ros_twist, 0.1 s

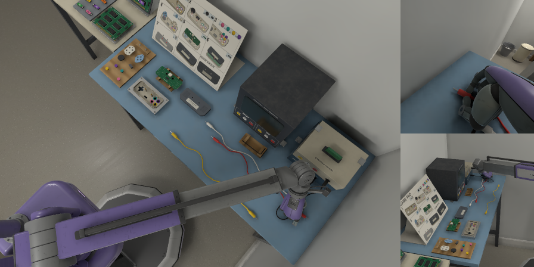R 608 -548 -3, 19 -41 -89, -98 -18 -12, 0, tips 18 37 104, 20 58 104, 7 31 74, -8 28 68, -17 31 59. Base. Camera 370 -277 1056, 22 21 -95, 64 -77 -2

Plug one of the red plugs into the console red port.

twist: {linear: {x: -0.036, y: 0.009, z: 0.070}, angular: {x: 0.00, y: 0.00, z: 0.00}}
gripper: {position: 0.000}
thumb: {thumb_x: -0.003, thumb_y: -0.016, thumb_z: 0.009}
index: {index_x: -0.004, index_y: 0.013, index_z: 0.007}
middle: {middle_x: 0.000, middle_y: 0.000, middle_z: 0.000}
ring: {ring_x: 0.000, ring_y: 0.000, ring_z: 0.000}
little: {little_x: 0.000, little_y: 0.000, little_z: 0.000}
cmd_vel: {linear: {x: 0.000, y: 0.000}, angular: {z: 0.00}}
